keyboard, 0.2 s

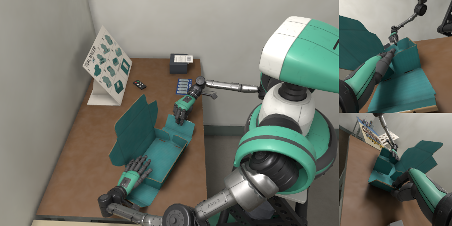R 39 980 913, -28 89 -35, -56 -45 -69, 0, tips 14 39 124, 23 50 125, 5 53 125, -10 40 64, -21 39 58. L -134 1019 604, 33 85 40, -28 50 -82, 28, tips 55 -104 75, 26 -140 101, 4 -153 102, -17 -146 96, -41 -124 84. Base. Camera 1028, -1 71 71, 100 2 0

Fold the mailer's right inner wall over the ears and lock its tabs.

R> r1 thumb 1 5 -5 index -1 -3 -2 middle 0 -3 -2 ring 0 0 -2 little 0 1 -1 L> thumb 1 1 0 ring 0 1 1 little 1 1 1
